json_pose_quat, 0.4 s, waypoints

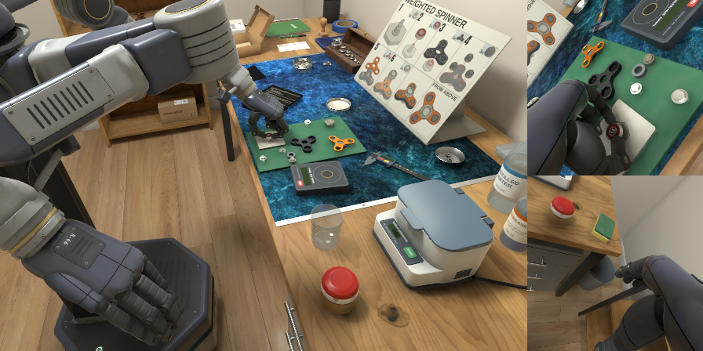R 266 -471 187, 0 0 -100, 94 -34 0, 96, tips 15 -12 123, 21 106 124, 4 106 125, -13 107 122, -28 104 102. L 488 103 17, 0 0 -100, -97 26 0, 8, tips 18 -30 106, 18 -63 108, 6 -44 65, -10 -42 57, -22 -42 52. Base. Camera 429 -732 594, 3 76 -65, 100 -9 -5
{"right": {"position": [0.266, -0.471, 0.187], "rotation": [0.002, -0.819, -0.573, 0.000], "gripper": 0.096, "thumb": [0.015, -0.012, 0.123], "index": [0.021, 0.106, 0.124], "middle": [0.004, 0.106, 0.125], "ring": [-0.013, 0.107, 0.122], "little": [-0.028, 0.104, 0.102]}, "left": {"position": [0.488, 0.103, 0.017], "rotation": [0.000, -0.609, 0.793, 0.001], "gripper": 0.008, "thumb": [0.018, -0.030, 0.106], "index": [0.018, -0.063, 0.108], "middle": [0.006, -0.044, 0.065], "ring": [-0.010, -0.042, 0.057], "little": [-0.022, -0.042, 0.052]}, "base": [0.000, 0.000, 0.000]}

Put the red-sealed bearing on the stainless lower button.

{"right": {"position": [0.267, -0.470, 0.187], "rotation": [0.002, -0.816, -0.578, 0.000]}, "left": {"position": [0.488, 0.103, 0.011], "gripper": 0.007, "ring": [-0.010, -0.041, 0.057], "little": [-0.021, -0.041, 0.053]}}
